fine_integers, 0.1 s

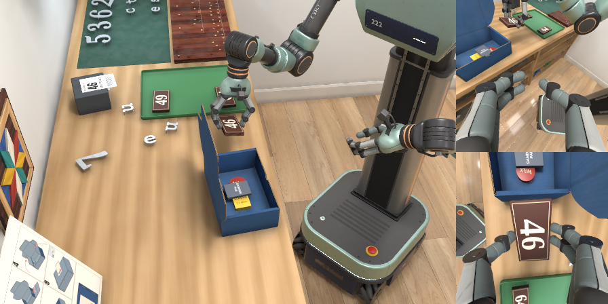R 551 -257 942, 27 9 -96, 81 -56 17, 54, tips 0 -35 145, 12 36 146, -12 36 146. L 435 93 1017, 0 -82 -57, -99 -8 11, 22, tips 0 20 145, 12 -19 147, -12 -19 146. Base. Camera 1411 553 1957, -52 -50 -69, -69 72 0
55115,-25698,94209,27034,14444,4368,5359,0,-3463,14504,1152,3604,14638,-1151,3609,14634,43548,9258,101745,17300,-15129,7949,2156,0,1975,14515,1152,-1902,14709,-1151,-1880,14649,0,0,0

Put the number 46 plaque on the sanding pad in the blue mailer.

58212,-20012,94210,27123,14525,3275,3862,0,-2622,14339,1151,2863,14545,-1151,2859,14540,43482,9372,101752,17295,-15119,7950,2191,0,2004,14524,1151,-1965,14700,-1151,-1913,14659,-5,2,-1
